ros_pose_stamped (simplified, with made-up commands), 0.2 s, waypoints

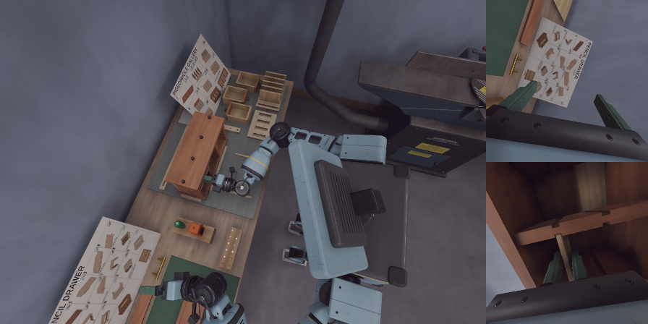R 660 -55 154, 100 0 0, 0 1 -100, 17. L 598 382 342, 84 28 -46, 43 15 89, 110. Base. Camera 338 213 1182, 13 -36 -92, -96 -28 -3
right_pose: {position: {x: 0.6596, y: -0.0547, z: 0.1544}, orientation: {x: -0.499, y: 0.501, z: -0.497, w: 0.503}}
right_gripper: {position: 0.0174}
left_pose: {position: {x: 0.5978, y: 0.3824, z: 0.3423}, orientation: {x: 0.497, y: 0.695, z: 0.421, w: 0.305}}
left_gripper: {position: 0.1098}
base: {forward: 0.0000, left: 0.0000, turn_left: 0.000}

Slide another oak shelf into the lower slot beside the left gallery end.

right_pose: {position: {x: 0.5829, y: -0.0773, z: 0.1544}, orientation: {x: -0.499, y: 0.497, z: -0.501, w: 0.503}}
left_pose: {position: {x: 0.5966, y: 0.3826, z: 0.3420}, orientation: {x: 0.497, y: 0.695, z: 0.421, w: 0.304}}
base: {forward: -0.0003, left: -0.0004, turn_left: 0.000}
